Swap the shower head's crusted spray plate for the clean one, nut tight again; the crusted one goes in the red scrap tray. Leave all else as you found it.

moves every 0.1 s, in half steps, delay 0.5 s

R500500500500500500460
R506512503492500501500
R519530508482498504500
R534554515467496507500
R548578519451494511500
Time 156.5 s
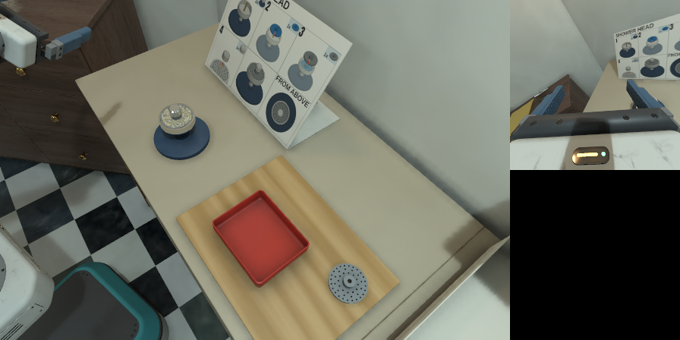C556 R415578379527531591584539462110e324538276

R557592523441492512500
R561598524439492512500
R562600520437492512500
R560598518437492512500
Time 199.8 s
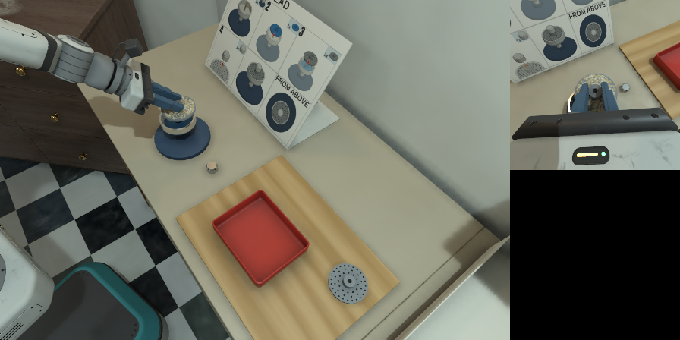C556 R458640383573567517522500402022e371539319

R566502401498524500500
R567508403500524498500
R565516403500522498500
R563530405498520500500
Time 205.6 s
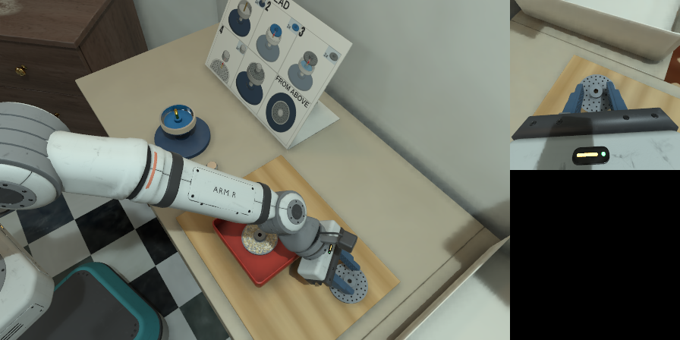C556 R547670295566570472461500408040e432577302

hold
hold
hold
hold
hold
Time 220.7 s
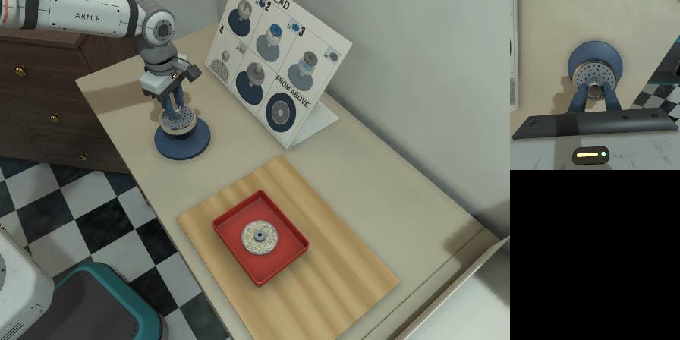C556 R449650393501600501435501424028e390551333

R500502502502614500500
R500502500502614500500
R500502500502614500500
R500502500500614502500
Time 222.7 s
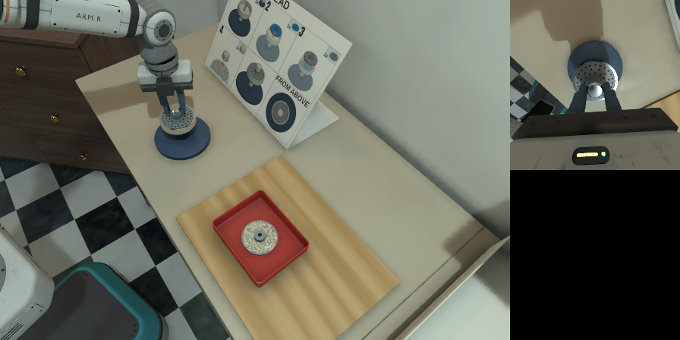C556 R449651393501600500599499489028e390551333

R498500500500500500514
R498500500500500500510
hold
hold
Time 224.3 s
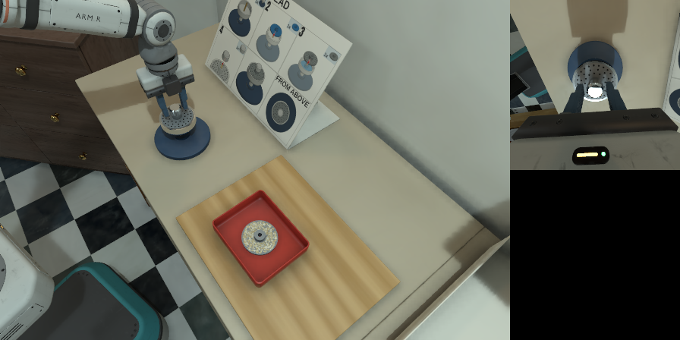C556 R449651393500600501574499567038e390551333

R500498500500384500500
R500498500500384500500
R500500500500382500500
R500500500500382500500
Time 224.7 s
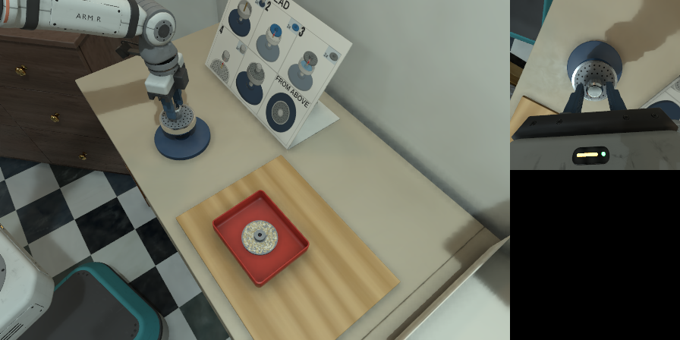C556 R449651393500600501500499600038e390551333

R500500500500384500500
R500500500500384498500
R500500500500384498500
R498498500500384500500
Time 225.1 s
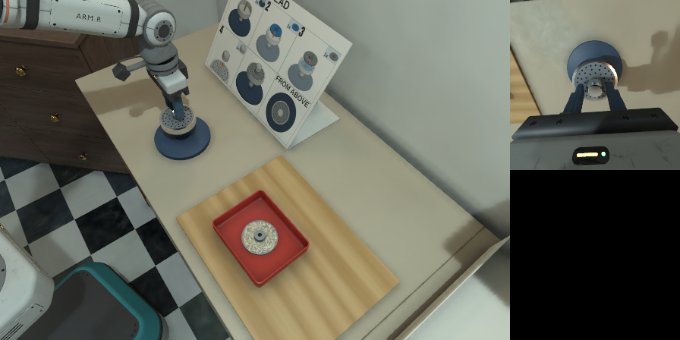C556 R449651393500600501425500566038e390551333

R500498500500384500500
R500500500500384500500
R500500500500384500500
R500500500500384500500
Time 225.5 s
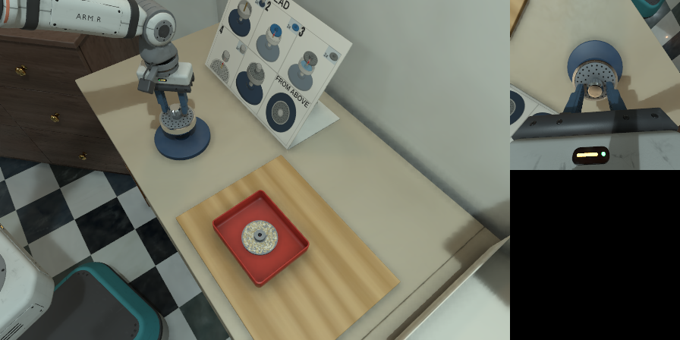C556 R449651393501600501400501499038e390551333

R500500500500408500500
R500500498500452500500
hold
hold
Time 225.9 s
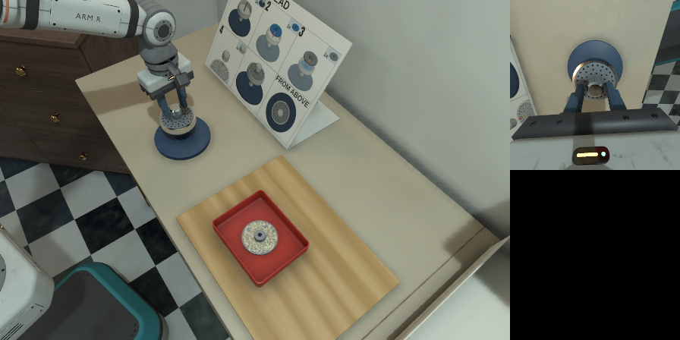C556 R449651393500600501442501419038e390551333

R500498500500502500462
hold
hold
hold
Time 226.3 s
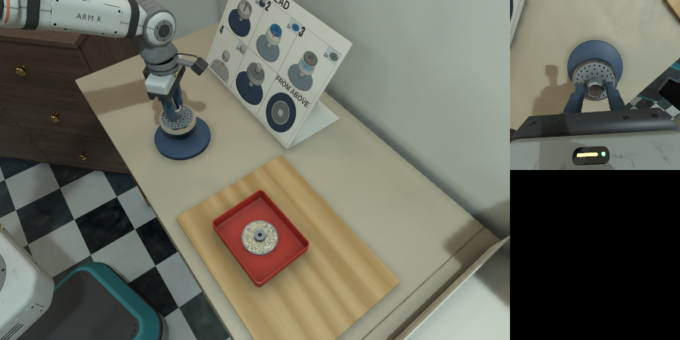C556 R449651393500600500480500402038e390551333

R500500500
hold
hold
hold
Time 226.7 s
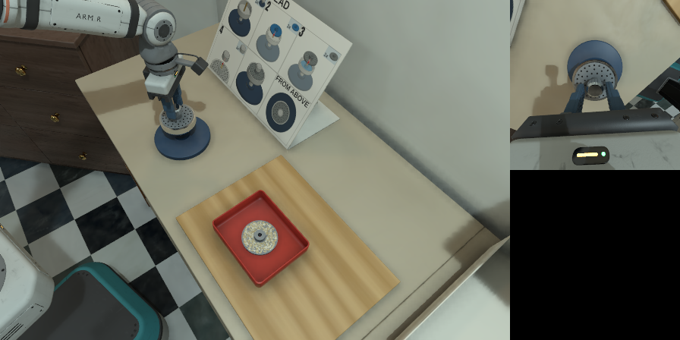C556 R449650393500600500479500402030e390551333

R500500500500546500500
R500502500500592500500
R500502500500614500500
R500502500500616500500
R500502500500616500500
R500502500500616500500
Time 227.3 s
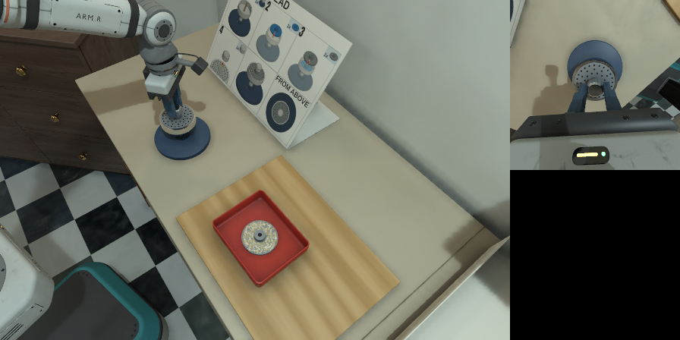C556 R449650393500600500469500405029e390551333

R500502500500616500500
R500502500500618500500
R500502500500618500500
R500502500500616500500
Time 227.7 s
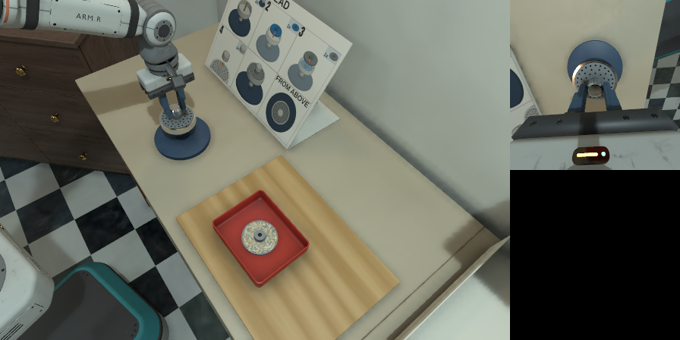C556 R449651393500600501409501459029e390551333

R498502500500616500500
R498502500500616500500
R498502500500616500500
R498502500500616500500
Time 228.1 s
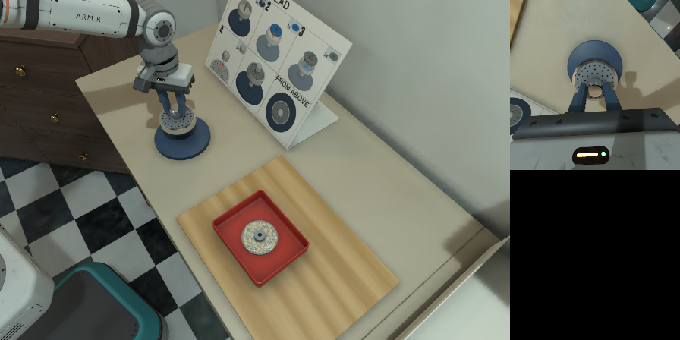C556 R449651393501600501409500541029e390551333

R498502500500618500500
R498502500500618500500
R498502500500616502500
R498502500502616502500
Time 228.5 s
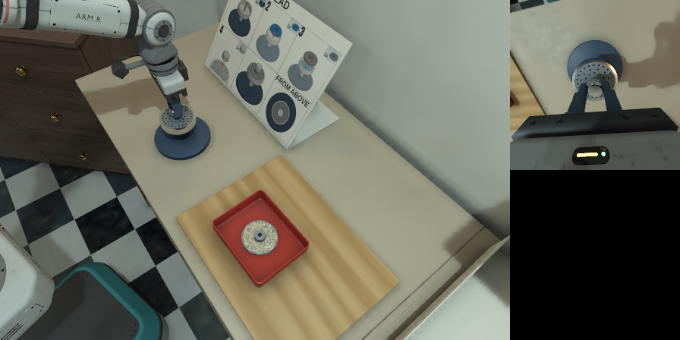C556 R449651393501600501469500595029e390551333

R498502500500616500500
R498502500500616500500
R498502500500616500500
R498502500500616500500
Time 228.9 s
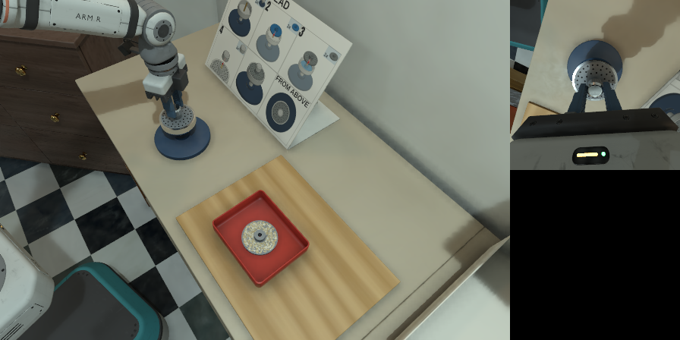C556 R449651393501600500550499587029e390551333

R498502500500616500500
R500502500500610500500
R500502500500572500500
hold
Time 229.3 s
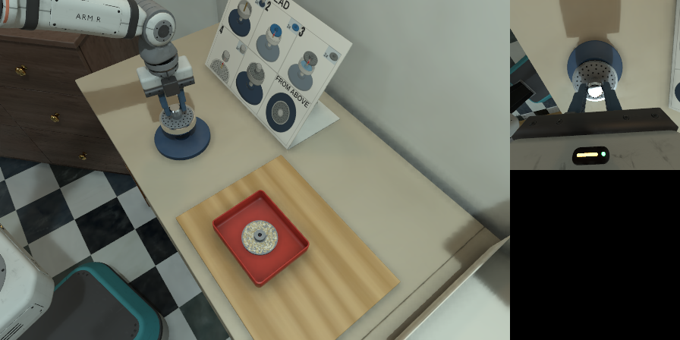C556 R449651393501600500598499521029e390551333

hold
hold
R500502500500500500515
R500502500500500500509
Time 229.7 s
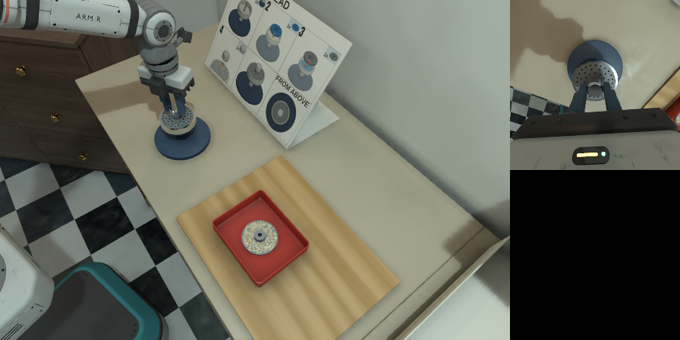C556 R449651393501600500588500452029e390551333

R500500500
hold
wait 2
R500500500500474500500
R500500500500430500500
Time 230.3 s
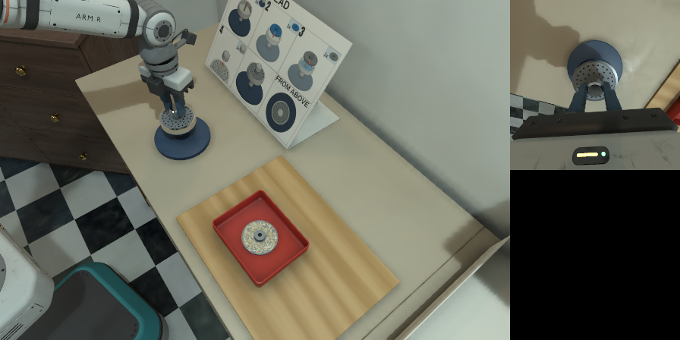C556 R449651393501600500587500450033e390551333

R500500500500396500500
R500500500500386500500
R500500500500384500500
R498500500500384500500
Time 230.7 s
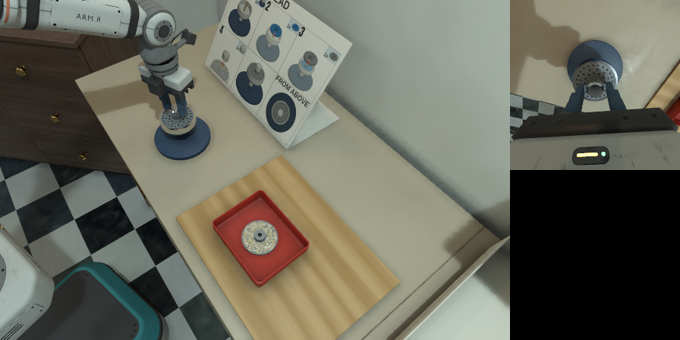C556 R449651393501600500587500451038e390551333

R498500500500384500500
R500498500500384500500
R500498500500382500500
R500500500500384500500
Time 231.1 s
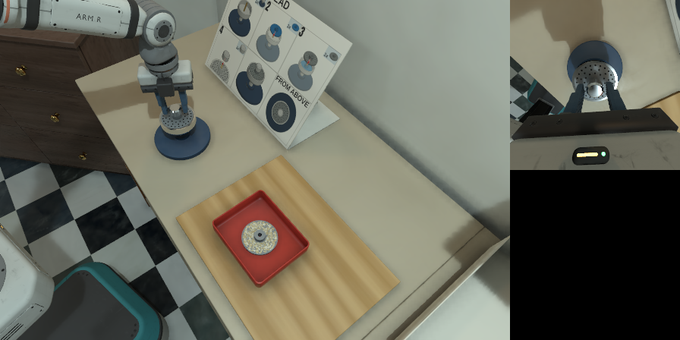C556 R449651393501600500595499531038e390551333

R500500500500384500500
R500500498500384500500
R500500498500384500500
R500500500500384500500
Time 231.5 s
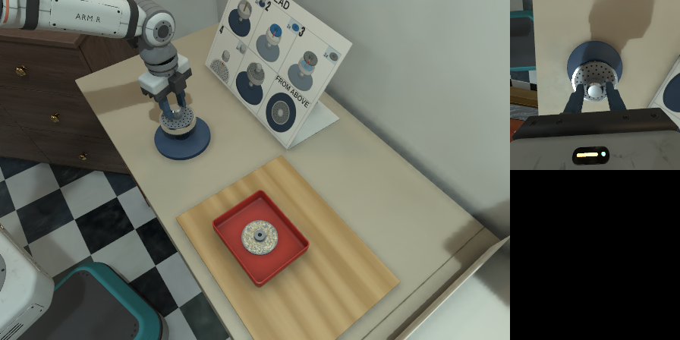C556 R449651393501600501540499592038e390551333

R500500500500382500500
R500500500500382500500
R500498500500384498500
R500498500500384498500
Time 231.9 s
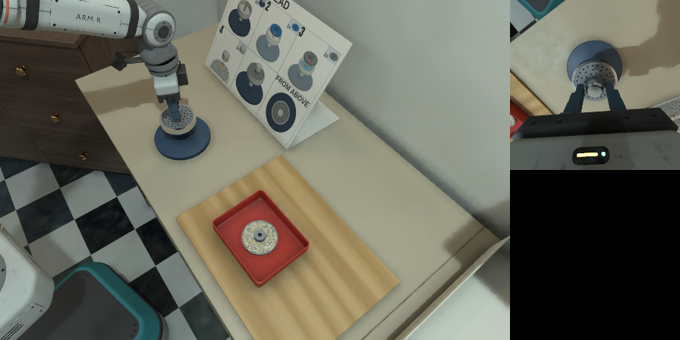C556 R449651393501600501459499591038e390551333

R500500500500384500500
R500500500500384500500
R500500500500384498500
R500498500500384498500
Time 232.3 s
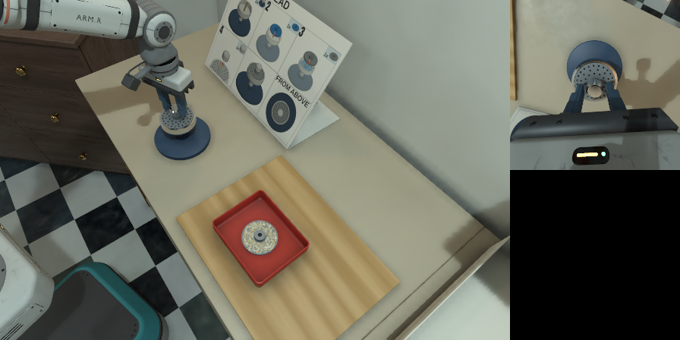C556 R449651393500600501405500530038e390551333

R500500500500384500500
R500500500500384500500
R500500498500408500500
R498498498500452500500
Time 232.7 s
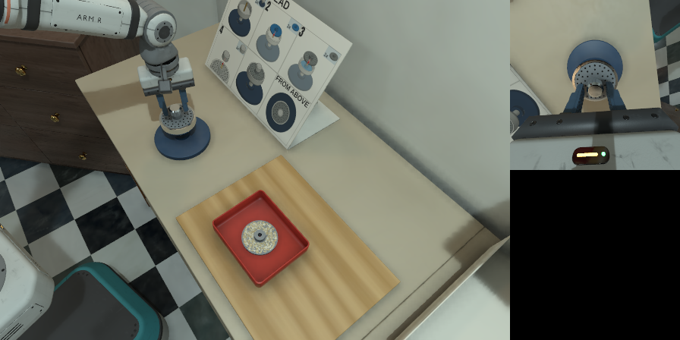C556 R449651393501600501414501449038e390551333

R500500500
hold
R500500500500500500462
hold
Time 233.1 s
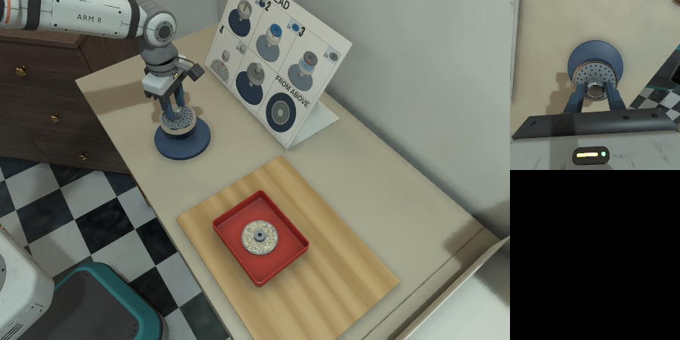C556 R449651393500600501474501403038e390551333

hold
hold
hold
hold
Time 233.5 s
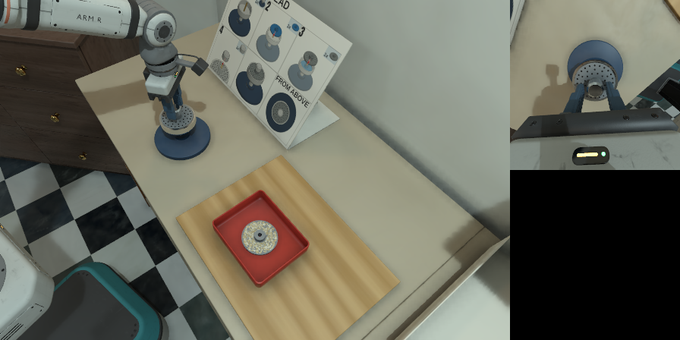C556 R449651393500600501480501402034e390551333

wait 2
R500500500500548500500
R500500500500594500500
R500500500500616500500
R500502500500616500500
R500502500500616500500
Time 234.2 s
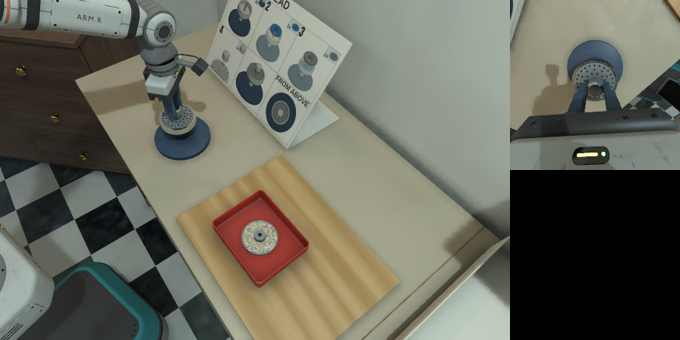C556 R449651393500600501480501402029e390551333

R500502500500616500500
R500502500500616500500
R500502500500616500500
R500502500500616500500
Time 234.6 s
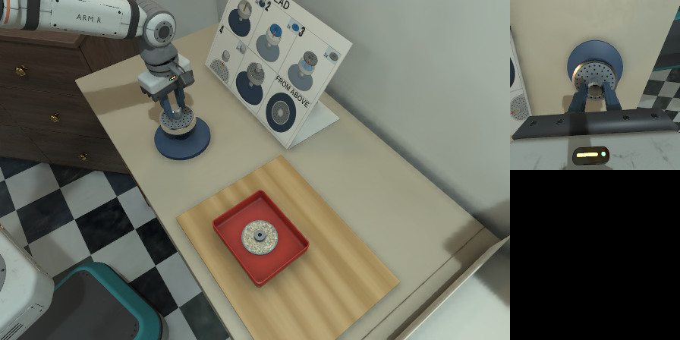C556 R449651393500600501419501441029e390551333

R500502500500618502500
R498502500500618502500
R498502500500616500500
R498502500500616500500
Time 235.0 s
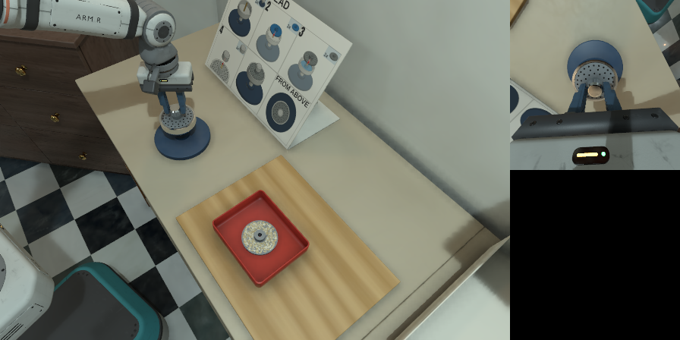C556 R449651393501600501402501520029e390551333

R498502500500616502500
R498502500500616502500
R498502500502616500500
R498502500502618500500
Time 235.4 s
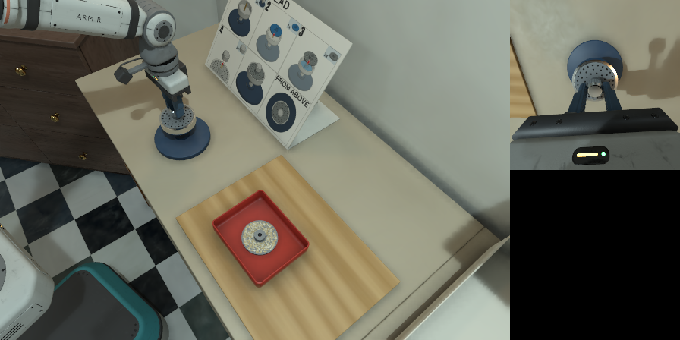C556 R449651393501600500450500586029e390551333

R498502500502618500500
R498502500502616502500
R498502500502616502500
R498502500500616500500
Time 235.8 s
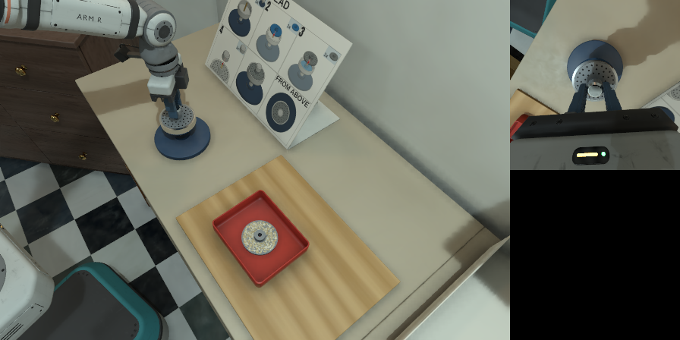C556 R449651393501600500520500598029e390551333

R498502500500616500500
R498502500500616500500
R500502500500610500500
R500502500500570500500
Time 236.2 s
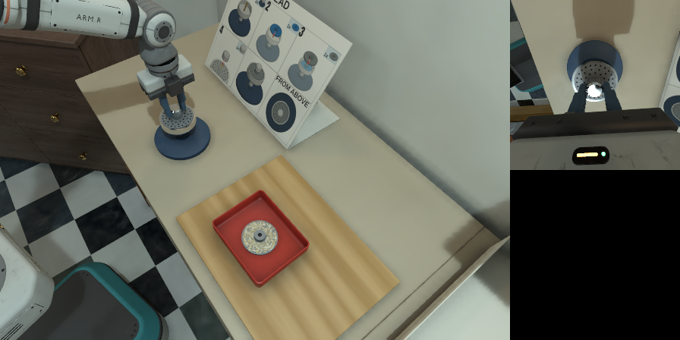C556 R449651393501600501591499541029e390551333

R500502500500528500500
hold
hold
R500500500500500500514
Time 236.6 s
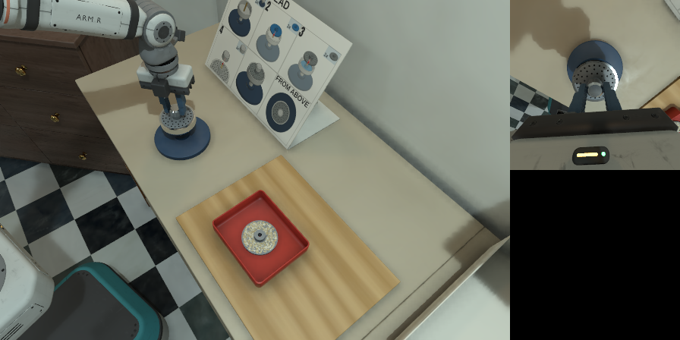C556 R449651393501600500592499461029e390551333

R500500500500500500509
hold
hold
R500498500500492500500
R500498500500452500500
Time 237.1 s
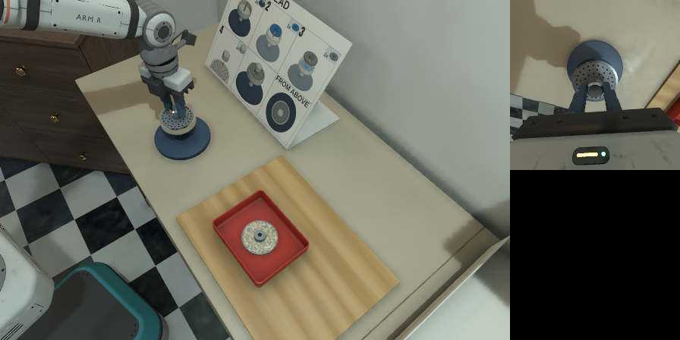C556 R449651393501600500587500450029e390551333

R500498500500410500500
R500500500500388500500
R500500500500384500500
R500500500500384500500
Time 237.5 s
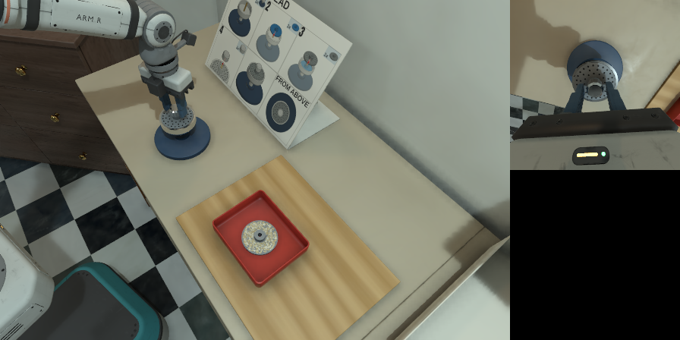C556 R449651393501600500587500450038e390551333

R500500500500384500500
R500500500500384500500
R500500500500384500500
R500500500500384500500
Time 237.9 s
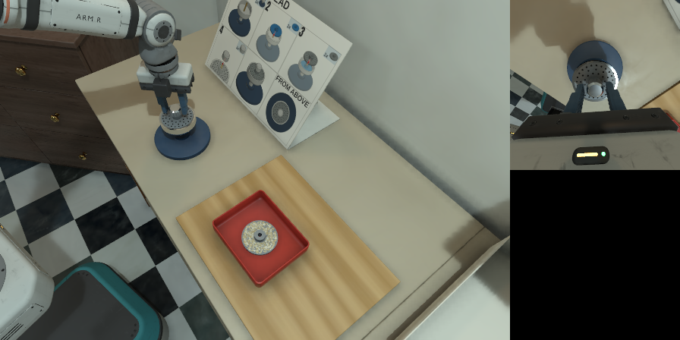C556 R449651393501600500599499511038e390551333

R500500500500384500500
R498498500500384500500
R498498500500382500500
R500500500500382500500
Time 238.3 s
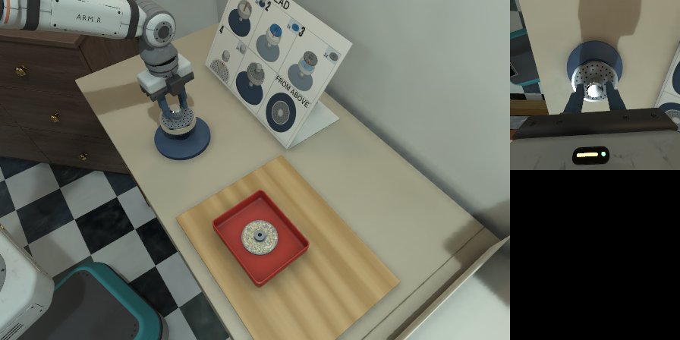C556 R449651393501600501558499581038e390551333

R500500500500384500500
R500500498500384498500
R500498498500384498500
R500500500500384500500
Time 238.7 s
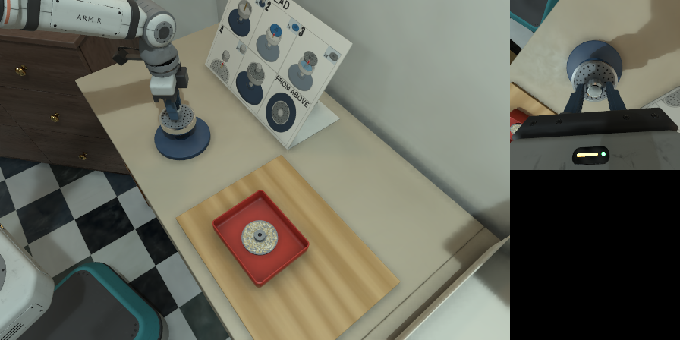C556 R449651393501600501479499598038e390551333

R500500500500384500500
R500500500500384500500
R500498500500384498500
R500500500500384498500
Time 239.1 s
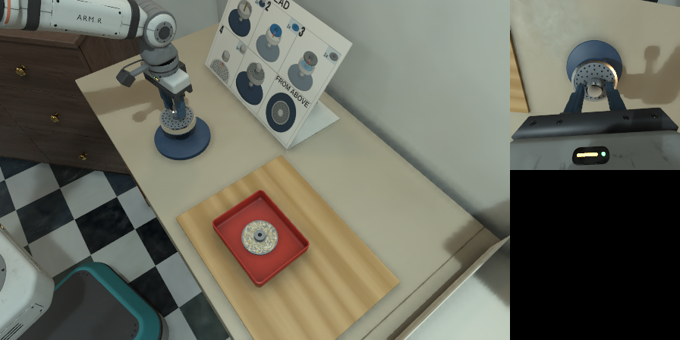C556 R449651393501600501413500549038e390551333

R500500500500382498500
R500500500500382500500
R500500500500392500500
R500500500500432500500
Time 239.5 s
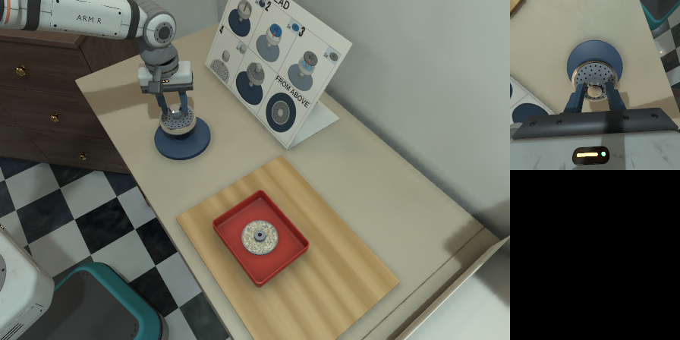C556 R449651393500600501402500479038e390551333

R500498498500472500500
hold
R500500500500500500462
hold
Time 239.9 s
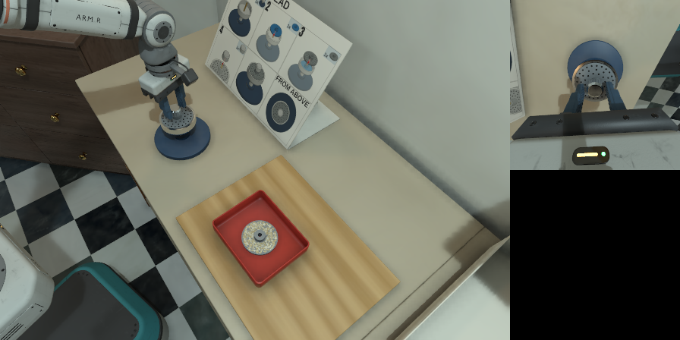C556 R449651393500600501460501408038e390551333

hold
hold
hold
hold
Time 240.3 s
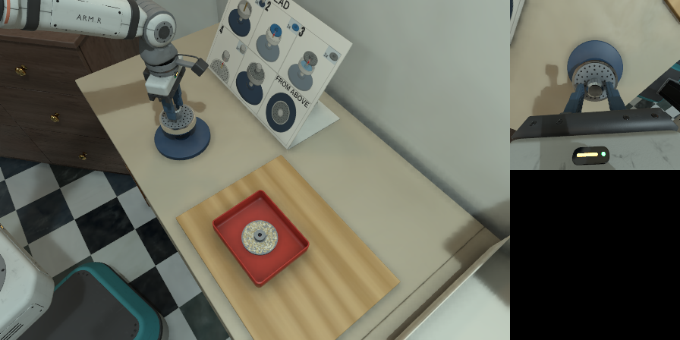C556 R449651393500600501480501402038e390551333

R500500500500548500500
R500500500500594500500
R500500500500614500500
R500502500500616500500
R500502500500616500500
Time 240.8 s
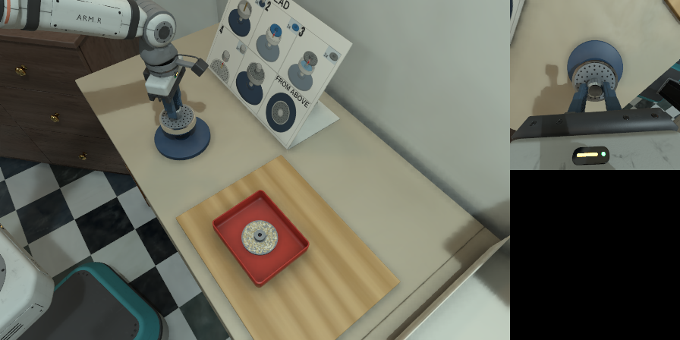C556 R449651393500600501480501402028e390551333

R500502500500616500500
R500502500500616500500
R500502500500618500500
R500502500500618500500
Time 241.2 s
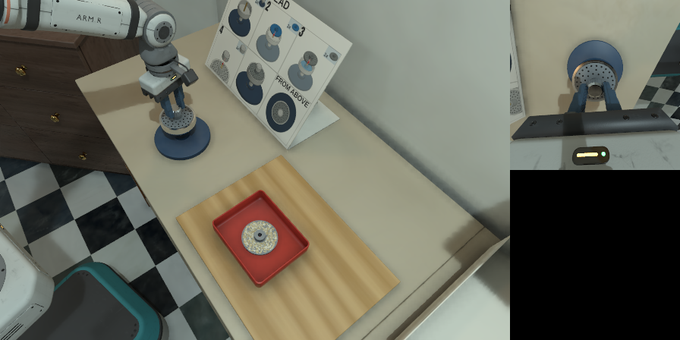C556 R449651393500600501433501425028e390551333

R500502500500616500500
R498502500500616500500
R498502500500616500500
R498502500500616500500
